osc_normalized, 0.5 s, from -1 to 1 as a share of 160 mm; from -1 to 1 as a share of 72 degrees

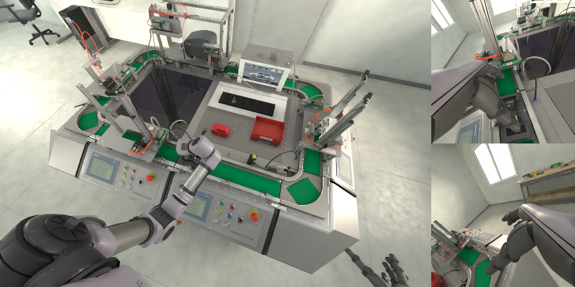R 442 -377 299, 77 37 -51, 45 -89 3, 96, tips 15 -12 123, 26 105 124, 5 106 125, -16 106 122, -40 102 103. L 459 390 158, 32 14 -94, 42 -91 0, 71, tips 15 12 123, 26 -104 124, 5 -44 74, -11 -40 66, -27 -37 60. Base. Head 36 60. Camera 214 39 885, 41 29 -87, 59 -81 0

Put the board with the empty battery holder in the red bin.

[0.000, 0.000, 0.000, 0.000, 0.000, 0.000, -1.00, 0.000, 0.000, 0.000, 0.000, 0.000, 0.000, 0.000, 0.000, 0.000, 0.000, 0.000, 0.000, 0.000, 0.000, 0.000, 0.004, 0.005, -0.327, -0.055, 0.151, 0.001, -0.04, 0.000, -0.087, 0.009, -0.012, 0.120, 0.007, 0.000, 0.000, 0.000, 0.000, 0.000, 0.000, 0.000, 0.000, 0.000, 0.000, 0.000, 0.000, 0.000, 0.000]
